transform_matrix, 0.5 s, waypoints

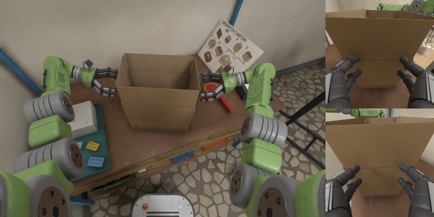R 594 -184 254, 3 92 -39, 100 -3 0, 90, tips 18 -53 146, 18 53 147, -18 53 147, -18 -53 147. L 617 224 259, -3 -92 -39, -100 4 0, 90, tips 18 53 147, 18 -53 147, -18 -52 147, -18 52 147. Base. Head 0 55. Camera 109 0 786, 57 0 -82, 0 -100 0
right matrix: 0.011 1.000 0.026 0.594 0.389 -0.028 0.921 -0.184 0.921 0.000 -0.389 0.254; gripper: 0.090; thumb: 0.018 -0.053 0.146; index: 0.018 0.053 0.147; middle: -0.018 0.053 0.147; ring: -0.018 -0.053 0.147
left matrix: -0.011 -0.999 -0.034 0.617 -0.386 0.036 -0.922 0.224 0.922 0.003 -0.387 0.259; gripper: 0.090; thumb: 0.018 0.053 0.147; index: 0.018 -0.053 0.147; middle: -0.018 -0.052 0.147; ring: -0.018 0.052 0.147
base: 0.000 0.000 0.000
head: -0.001 0.960

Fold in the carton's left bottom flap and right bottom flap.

right matrix: 0.006 1.000 0.025 0.594 0.375 -0.026 0.927 -0.179 0.927 0.004 -0.375 0.258; gripper: 0.089
left matrix: -0.012 -1.000 -0.025 0.623 -0.376 0.028 -0.926 0.218 0.927 -0.002 -0.376 0.259; index: 0.018 -0.053 0.146; middle: -0.018 -0.053 0.147; ring: -0.018 0.053 0.147
